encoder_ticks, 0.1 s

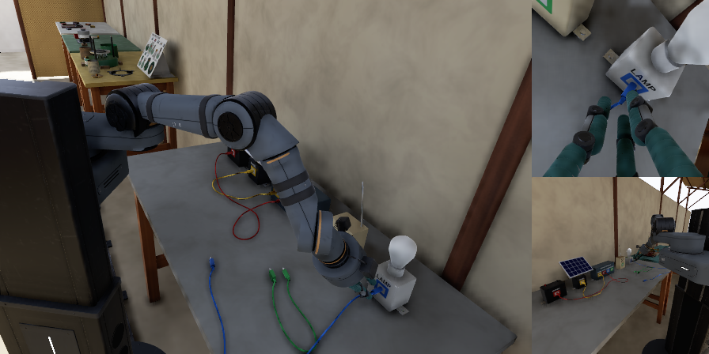R joints 82 34 73 72 61 43 -41, -2 -710 73, 38 -52 -77, 40 -65 64, 24. Torso joints 865. Base. Camera -637 -494 690, 87 6 -48, 10 -99 7
2979,2437,2881,2870,2741,2534,1586,24,865,0,0,2048

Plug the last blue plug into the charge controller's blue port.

3018,2424,2816,2956,2641,2580,1684,24,865,0,0,2048
